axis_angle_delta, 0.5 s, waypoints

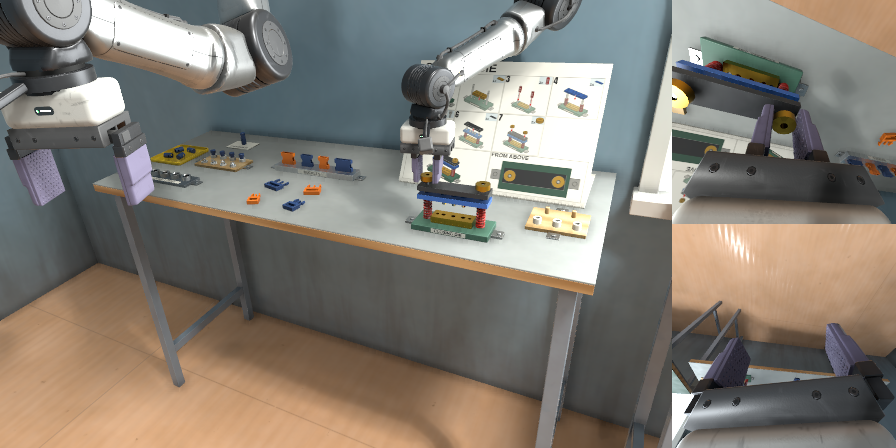R 547 -257 1118, 0 0 -100, 0 -100 0, 94. L 29 79 912, 0 0 -100, -22 -98 0, 27. Base. Camera 968 80 1304, -87 -18 -47, -16 98 -8

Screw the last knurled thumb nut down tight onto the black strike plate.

right position: 0.0 0.0 0.0
left position: 0.1 -0.1 0.2; rotation: 0.00 0.00 -1.00 17.8; gripper: 0.0
base: 0.0 0.0 0.0
